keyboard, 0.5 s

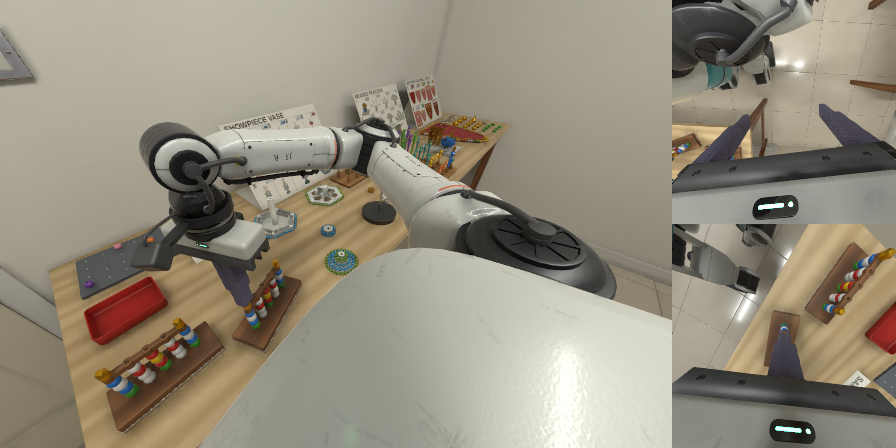R -164 359 233, 0 100 0, -96 0 28, 0. L -251 200 -269, 0 100 0, -50 0 -87, 128. Base. Head -60 39. Camera 490, 0 64 77, 100 0 0

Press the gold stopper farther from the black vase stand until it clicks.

R> z19
